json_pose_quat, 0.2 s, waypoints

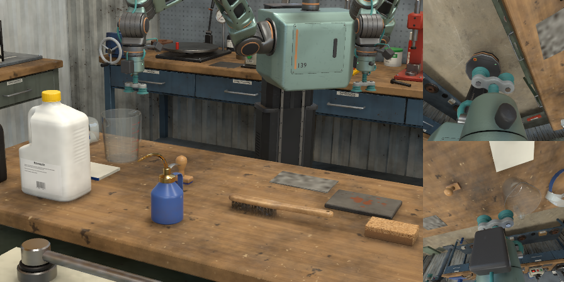R 380 -696 229, 0 1 -100, -73 -68 -1, 40. L 506 -33 226, 0 0 -100, 0 -100 0, 40. Camera 2210 -1053 636, -91 29 -28, 30 95 1
{"right": {"position": [0.380, -0.696, 0.229], "rotation": [0.003, -0.917, 0.399, 0.000], "gripper": 0.040}, "left": {"position": [0.506, -0.033, 0.226], "rotation": [0.000, 1.000, 0.000, 0.000], "gripper": 0.040}}

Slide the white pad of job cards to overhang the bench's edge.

{"right": {"position": [0.381, -0.735, 0.213], "rotation": [-0.001, -0.881, 0.474, -0.002]}}
